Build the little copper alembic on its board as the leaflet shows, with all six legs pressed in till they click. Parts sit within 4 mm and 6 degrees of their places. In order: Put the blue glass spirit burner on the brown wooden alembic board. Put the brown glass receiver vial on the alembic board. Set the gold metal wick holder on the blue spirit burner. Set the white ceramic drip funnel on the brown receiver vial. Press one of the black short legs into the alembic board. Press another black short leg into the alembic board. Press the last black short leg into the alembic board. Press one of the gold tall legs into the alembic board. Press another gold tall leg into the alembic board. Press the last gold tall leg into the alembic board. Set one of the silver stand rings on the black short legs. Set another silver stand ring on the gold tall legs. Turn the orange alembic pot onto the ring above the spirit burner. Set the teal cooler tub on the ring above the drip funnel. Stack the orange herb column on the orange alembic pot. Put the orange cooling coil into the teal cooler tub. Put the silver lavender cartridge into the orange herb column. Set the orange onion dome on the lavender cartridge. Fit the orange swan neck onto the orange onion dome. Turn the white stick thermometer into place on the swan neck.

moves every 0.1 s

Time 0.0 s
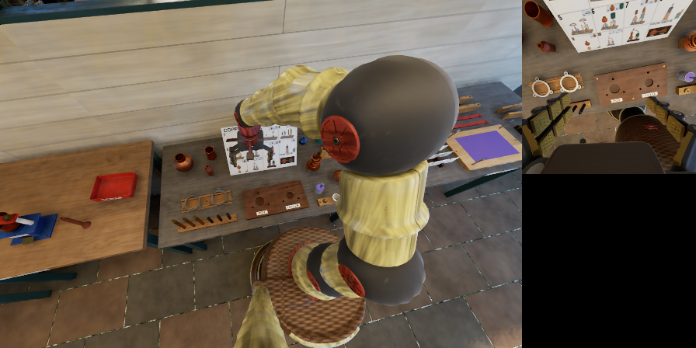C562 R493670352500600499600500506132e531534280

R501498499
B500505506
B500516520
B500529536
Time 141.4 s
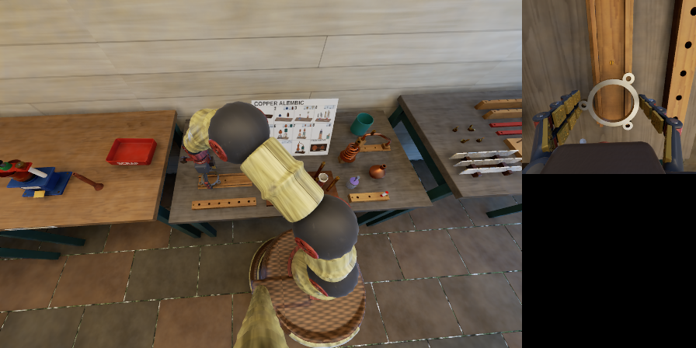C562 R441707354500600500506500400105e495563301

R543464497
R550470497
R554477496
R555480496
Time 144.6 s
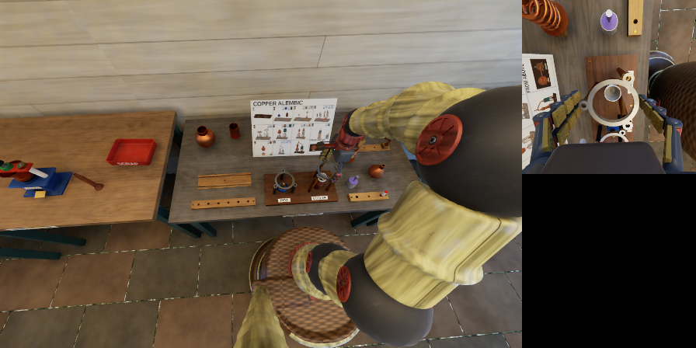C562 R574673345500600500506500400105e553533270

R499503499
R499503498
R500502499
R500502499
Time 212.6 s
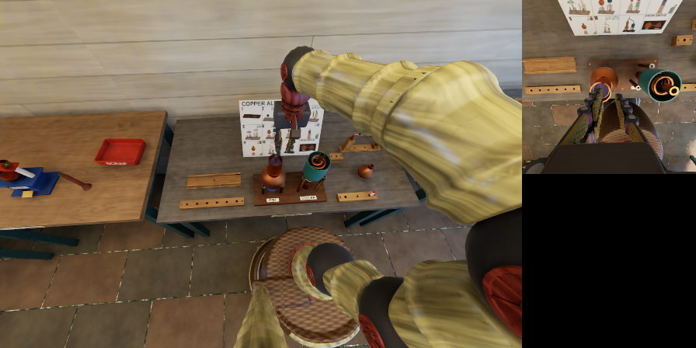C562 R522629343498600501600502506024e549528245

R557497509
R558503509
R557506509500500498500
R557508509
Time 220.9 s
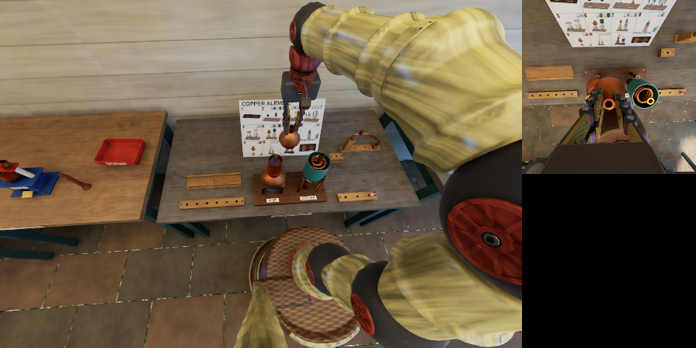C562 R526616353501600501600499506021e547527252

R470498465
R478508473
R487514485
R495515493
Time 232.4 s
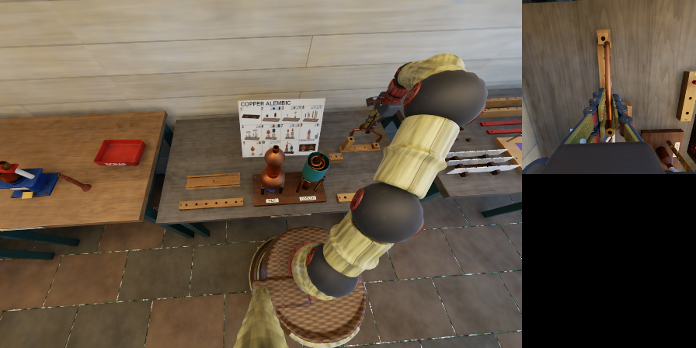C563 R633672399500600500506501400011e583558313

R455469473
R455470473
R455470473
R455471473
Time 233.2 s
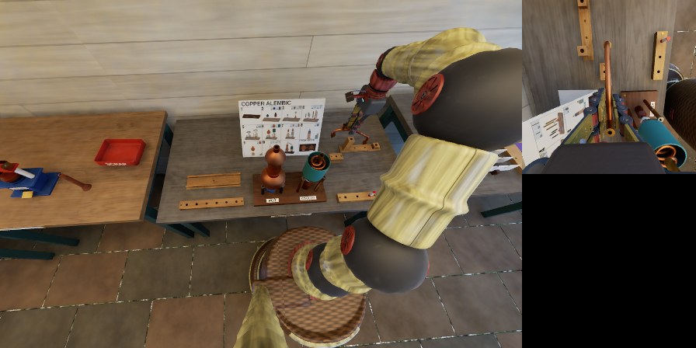C562 R595647378500600501506501400011e561536287

R455470473
R455470473
R455470473500499501500
R455470473
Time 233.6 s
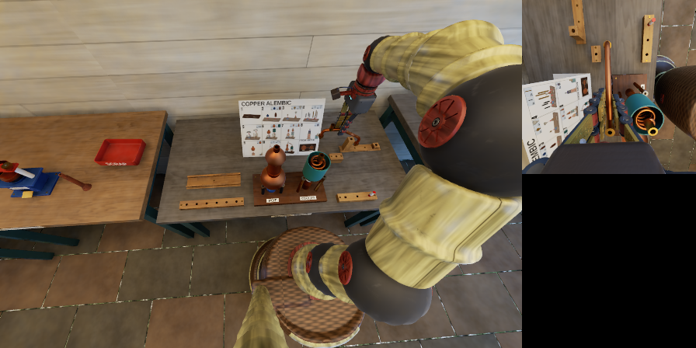C562 R577636367501600501507501400011e553531271

R455470473
R456471473
R456471474
R456470474
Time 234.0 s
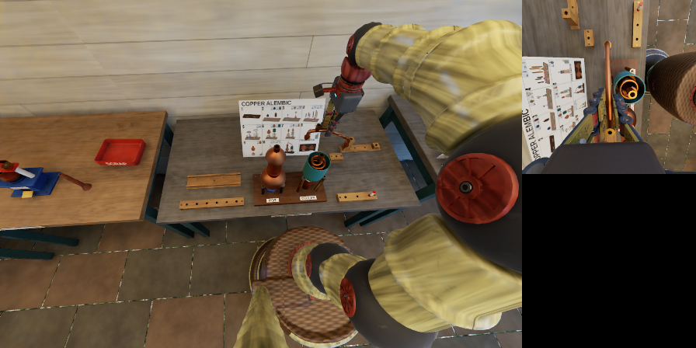C562 R562626358501600501507501400011e548528256

R456470473
R456471473
R458472474
R463477478
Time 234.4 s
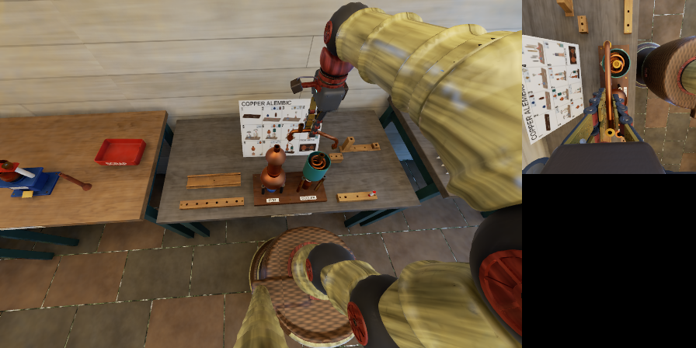C562 R544615348501600501507501400011e548527243

R470485482
R481497488
R492506494
R498507498
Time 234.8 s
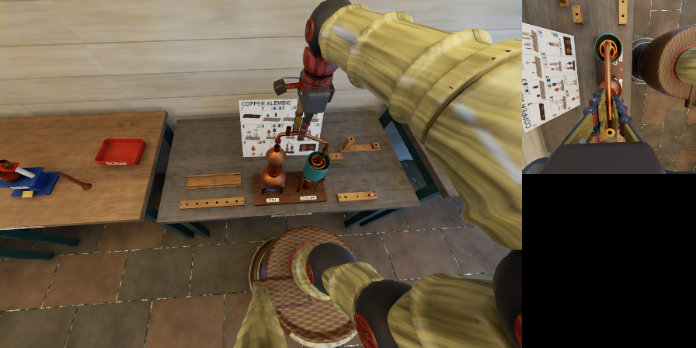C562 R533612342500600501507501400011e549527240

hold
hold
hold
hold
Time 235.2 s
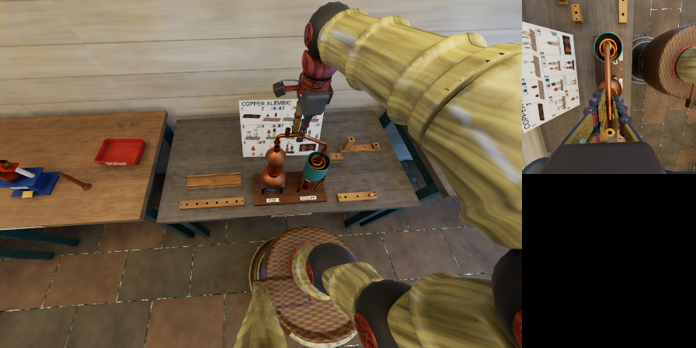C562 R532613342500600500507500400011e549527240

hold
R503498499
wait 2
R502499499
hold
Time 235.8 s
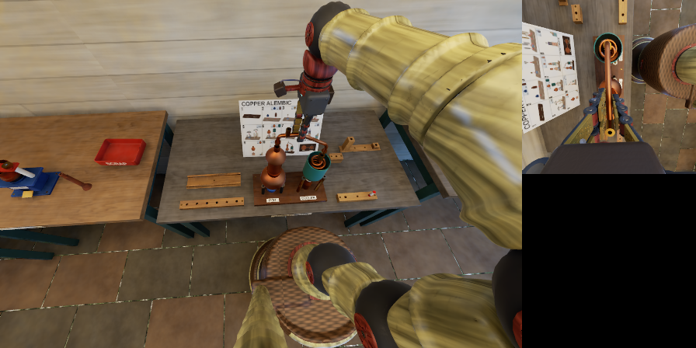C562 R533613342500600500507500400011e549527240

hold
R501500498
R500502498500499500500
R500503499
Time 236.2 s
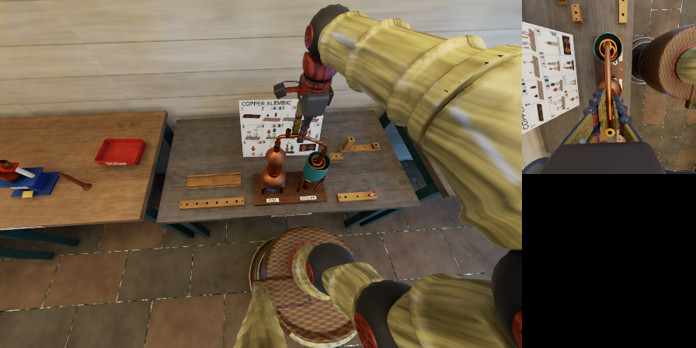C562 R533614342500600500508500400011e549527240

R501503499
R502502499
R502502499
R501502499
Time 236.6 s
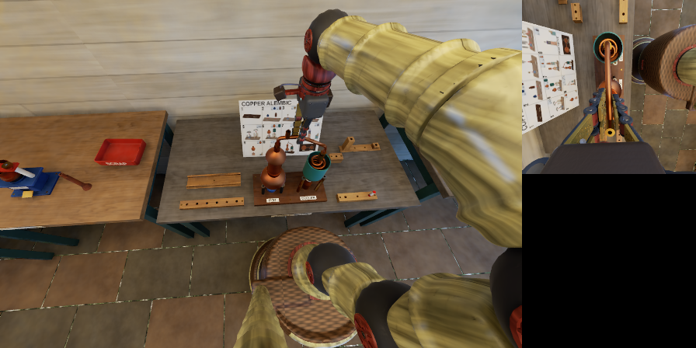C562 R533615342500600500508500400011e549527240

R501502499
R501503499
R501504499
R501505499
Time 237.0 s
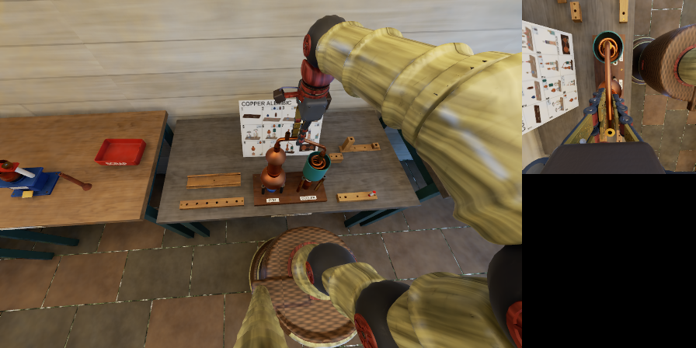C562 R533617342500600500508500400011e549527240

R501504499
R501503499
hold
R501498499
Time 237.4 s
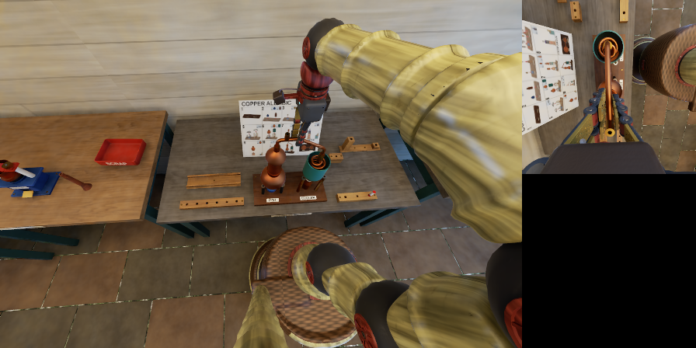C562 R533618342500600500508500400011e549528241

hold
hold
hold
hold
hold
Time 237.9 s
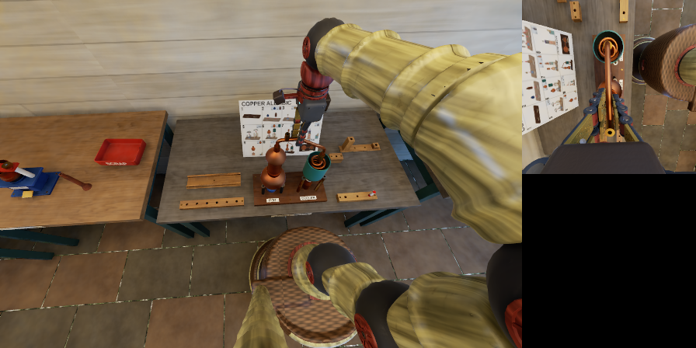C562 R533618342500600500508500400011e549528241

R501499499500500500511
hold
hold
hold
hold
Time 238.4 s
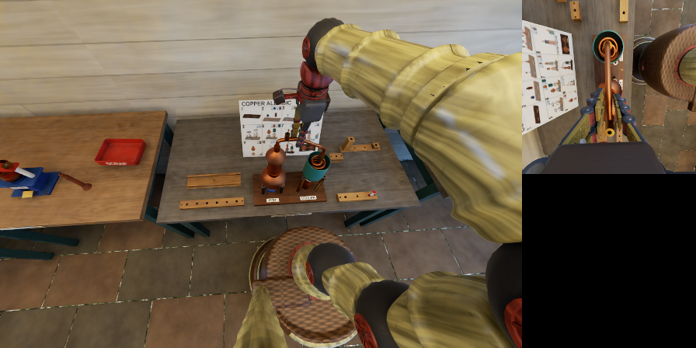C562 R533618342500600500508500400021e549527241

hold
R502498499
R502492499
R502483499500500500503
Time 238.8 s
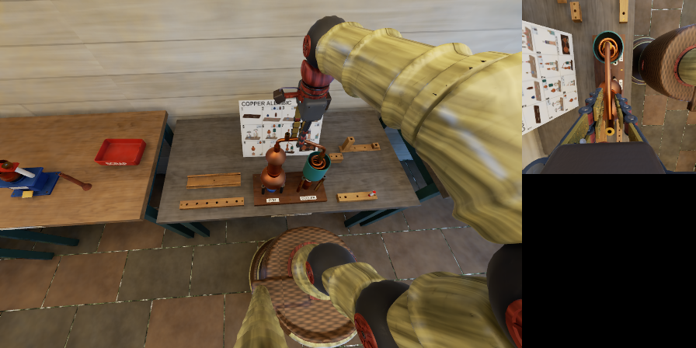C562 R533616342500600500508500400022e549527240

R504473498
R509468498
R521476496
R535491495
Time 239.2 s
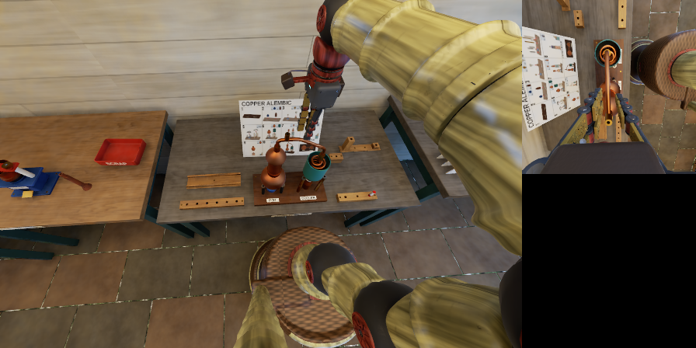C562 R538607341500600500508500400025e549527238

R546507494
R551517494
R552525494
R551528493500501499500
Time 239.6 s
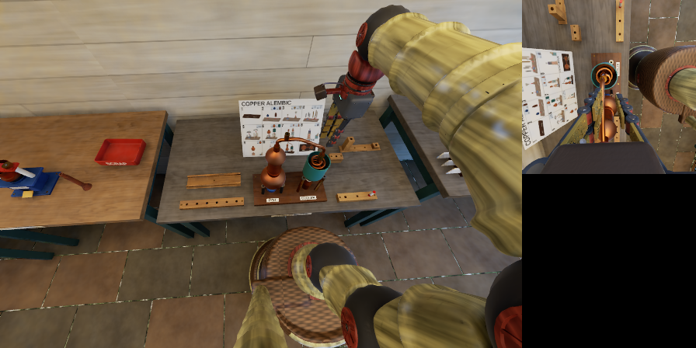C562 R555613339499600500508500400025e546528237

R551529493
R551529493
R551529493
R551529493
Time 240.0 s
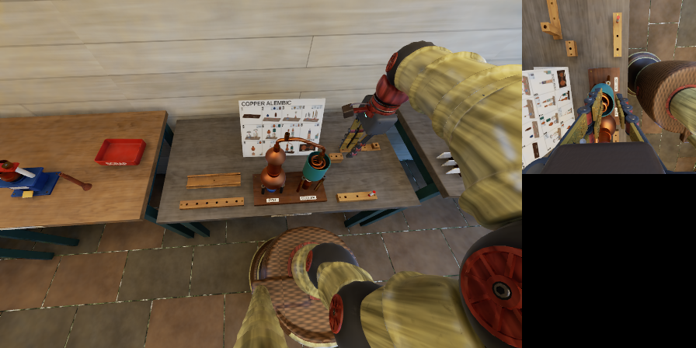C562 R578626337499600500507500400025e545528241

R551529493
R551529493
R551530493
R551529493
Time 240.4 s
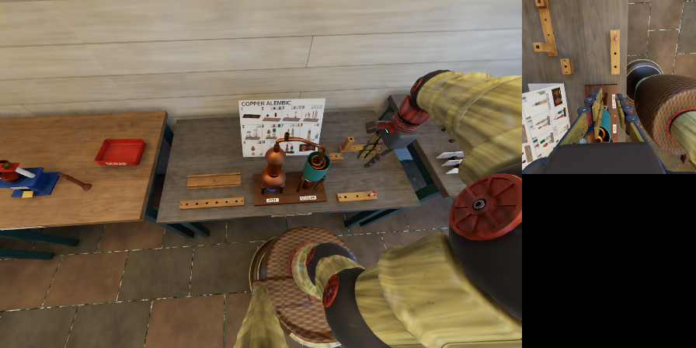C562 R598639334498600500507501400025e548529250

R550530493
R549530494
R547533494
R546536494
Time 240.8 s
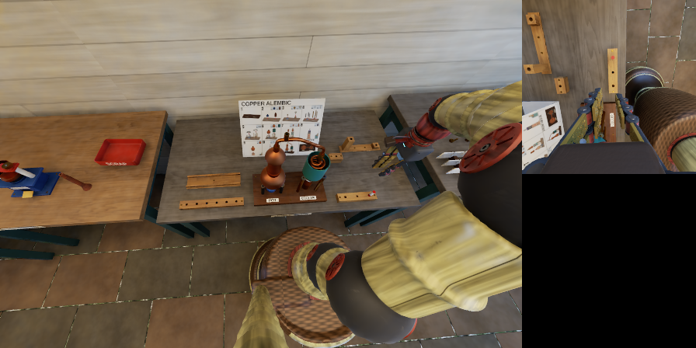C562 R615650332498600500507501400025e557531261

R541540494
R537544495
R530548496500500498500
R525551496
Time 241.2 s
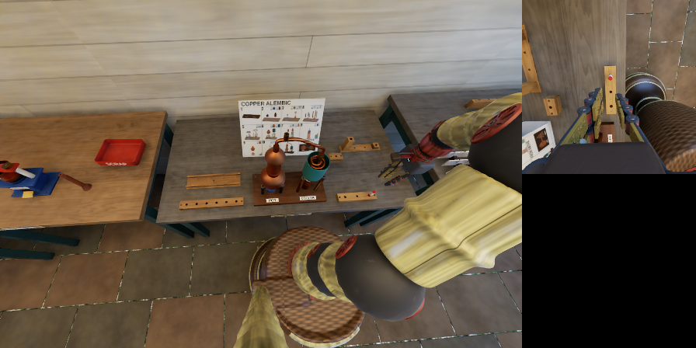C562 R631670330499600500507500400025e570536271

R517551497
R511549498
R505540499
R502529499
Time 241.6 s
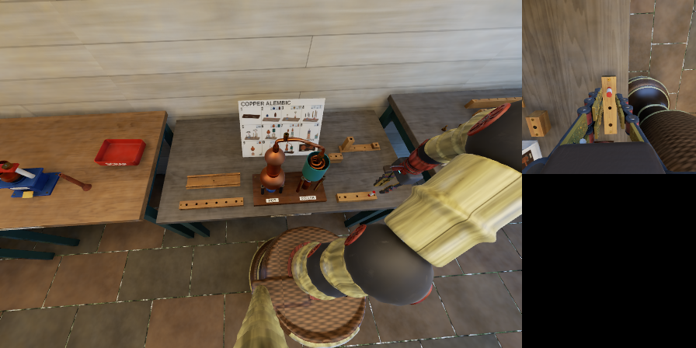C562 R636689329499600500507500400025e581544279

R499516499
R499506499
hold
hold
R499498499500501500500
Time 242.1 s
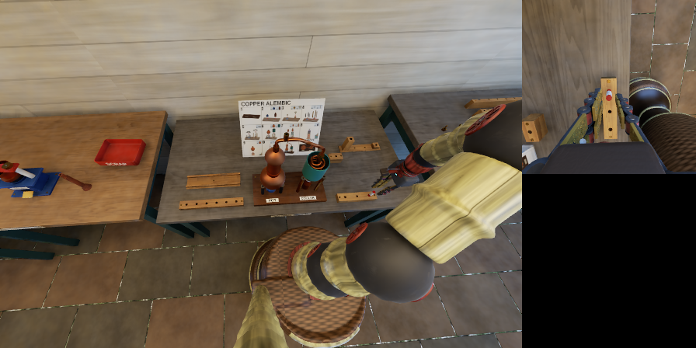C562 R636692329500600500507500400025e583545281

R499499499
R498504500
R497513499
R497519499
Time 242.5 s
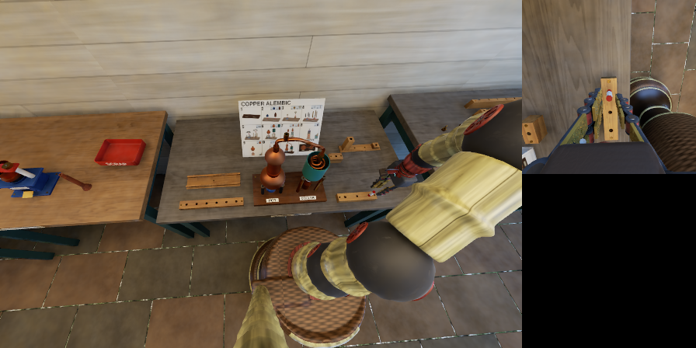C562 R636693329500600500506500400025e584546282

R497522499
R499519500
R499514499
R499507499
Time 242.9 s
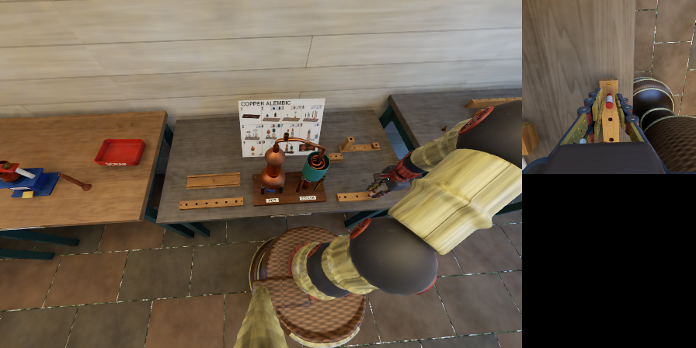C562 R635702329500600500506500400025e588550286

hold
R499499499
R500498499501500500484
hold
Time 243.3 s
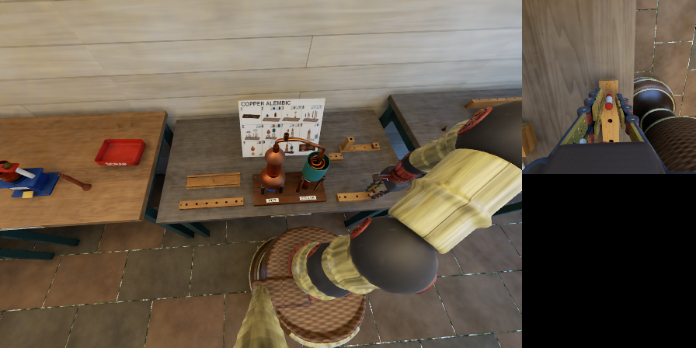C562 R635704329500600500506500400025e588551286

hold
hold
hold
hold
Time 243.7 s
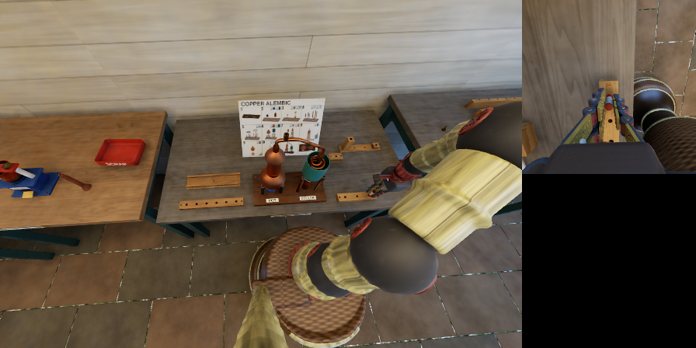C562 R635704329500600501506501400012e588551286

hold
hold
hold
R499493499
R499485499
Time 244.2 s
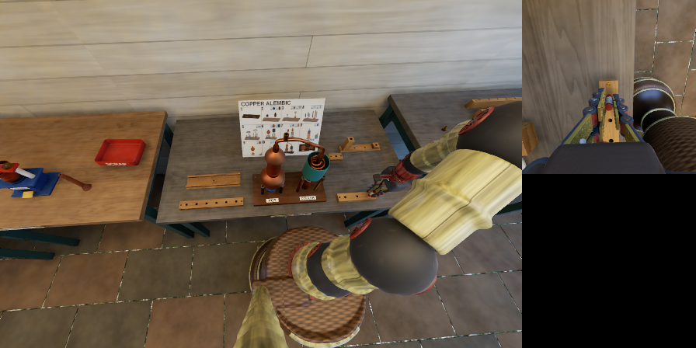C562 R635702329500600501506501400012e588551285

R499476499500499499500
R498472499499498500500
R496463499499495500500
R493453500500491500500
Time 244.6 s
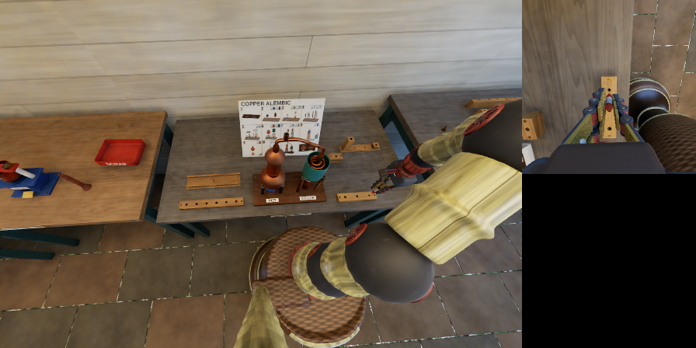C562 R634690329500600500511500401012e582545281

R487446501500488500500
R481444501500487501500
R475447502499485501500
R471449503499484501500
